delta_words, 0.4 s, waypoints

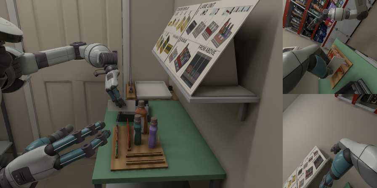R -137 257 421, 57 -17 80, 72 -36 -59, 119, tips 21 -14 152, 30 130 154, 6 130 155. L -97 415 947, 46 88 -11, 4 11 99, 0, tips 22 -50 153, 29 -68 154, 6 -66 155. Camera 548, 1 36 93, 100 -2 0

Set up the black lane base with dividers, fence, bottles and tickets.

R right 0 L right 61 down 10 away 151 tipaway 1 cw 2t503477491i500514494m501509496
